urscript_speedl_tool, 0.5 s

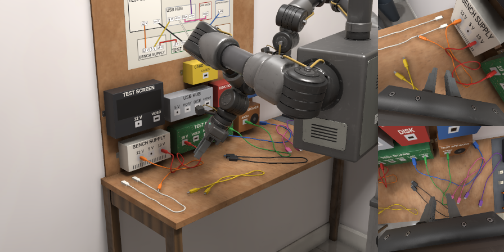R 279 565 1839, -18 97 18, 69 0 72, 26. L 13 695 1630, -56 83 0, -1 -1 100, 20. Base. Camera 780, -1 35 94, 100 2 0

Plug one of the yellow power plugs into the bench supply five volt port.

speedl(in_tool([0.000, 0.000, 0.000, 0.00, 0.00, 0.00]), a=5) # right
rq_move(195) # right
speedl(in_tool([-0.024, -0.150, 0.020, 0.56, 0.02, -0.81]), a=5) # left
rq_move(209) # left
set_base([0.000, 0.000, 0.000])
